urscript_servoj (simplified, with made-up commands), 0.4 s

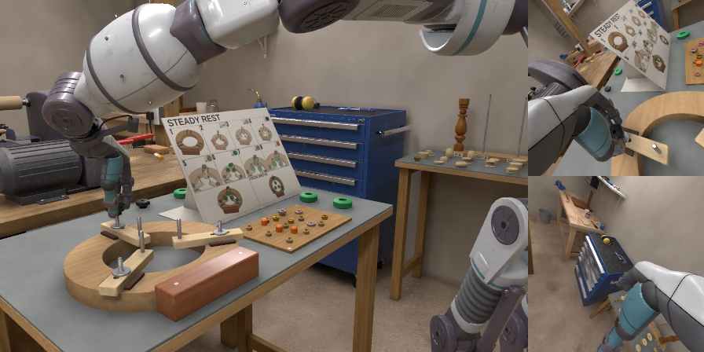R joints 113 22 -60 113 67 -115 78, 599 53 573, 0 0 -100, 100 0 0, 119, tips 21 -14 152, 30 130 154, 6 130 155. L joints 110 136 -116 70 -41 57 93, -34 934 103, 1 0 -100, -100 -2 -1, 30, tips 21 -32 153, 34 -82 154, 8 -84 154. Torso joints 517. Base. Camera -887 663 373, 97 -5 -24, -5 -100 0
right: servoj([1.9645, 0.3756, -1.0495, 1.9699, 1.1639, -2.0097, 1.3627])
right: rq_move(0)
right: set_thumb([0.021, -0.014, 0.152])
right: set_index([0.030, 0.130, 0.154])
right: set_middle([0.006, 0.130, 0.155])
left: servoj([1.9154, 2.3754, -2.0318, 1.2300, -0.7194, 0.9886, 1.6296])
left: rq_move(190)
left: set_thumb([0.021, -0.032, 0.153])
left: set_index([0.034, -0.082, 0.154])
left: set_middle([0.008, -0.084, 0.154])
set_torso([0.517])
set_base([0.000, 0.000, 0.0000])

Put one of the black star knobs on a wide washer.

left: servoj([1.9234, 2.3728, -2.0421, 1.2254, -0.7188, 0.9844, 1.6248])
left: rq_move(221)
left: set_thumb([0.023, -0.054, 0.147])
left: set_index([0.032, -0.071, 0.151])
left: set_middle([0.008, -0.074, 0.151])
set_base([0.000, 0.000, 0.0002])
